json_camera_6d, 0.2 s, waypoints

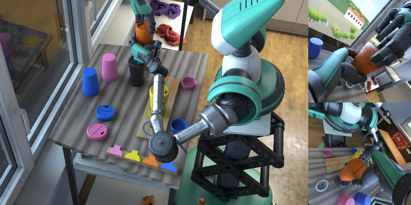R -38 -325 1693, -4 68 73, 54 63 -56, 75, tips 14 4 124, 24 94 126, 6 94 125, -10 43 56, -22 42 51. L -41 -271 1748, 22 -56 80, 97 21 -12, 58, tips 15 -10 124, 24 -84 125, 6 -83 125, -10 -41 63, -21 -39 57. Base. Camera 1333, 5 -69 -72
{"right": {"position": [-0.038, -0.325, 1.693], "rotation": [0.842, -0.372, 0.390, 0.538, 0.627, -0.563], "gripper": 0.075, "thumb": [0.014, 0.004, 0.124], "index": [0.024, 0.094, 0.126], "middle": [0.006, 0.094, 0.125], "ring": [-0.010, 0.043, 0.056], "little": [-0.022, 0.042, 0.051]}, "left": {"position": [-0.041, -0.271, 1.748], "rotation": [0.101, -0.802, -0.588, 0.971, 0.208, -0.116], "gripper": 0.058, "thumb": [0.015, -0.010, 0.124], "index": [0.024, -0.084, 0.125], "middle": [0.006, -0.083, 0.125], "ring": [-0.010, -0.041, 0.063], "little": [-0.021, -0.039, 0.057]}, "base": [0.000, 0.000, 0.000]}

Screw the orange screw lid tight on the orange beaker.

{"right": {"position": [-0.036, -0.325, 1.694], "rotation": [0.956, -0.186, 0.226, 0.290, 0.700, -0.653], "gripper": 0.060, "thumb": [0.018, 0.059, 0.109], "index": [0.021, 0.065, 0.125], "middle": [0.006, 0.065, 0.120], "ring": [-0.010, 0.043, 0.056], "little": [-0.022, 0.042, 0.051]}, "left": {"position": [-0.041, -0.271, 1.748], "rotation": [0.102, -0.802, -0.588, 0.971, 0.207, -0.115], "gripper": 0.043, "thumb": [0.021, -0.068, 0.101], "index": [0.021, -0.051, 0.118], "middle": [0.005, -0.053, 0.115], "ring": [-0.010, -0.041, 0.061], "little": [-0.020, -0.040, 0.055]}, "base": [0.000, 0.000, 0.000]}
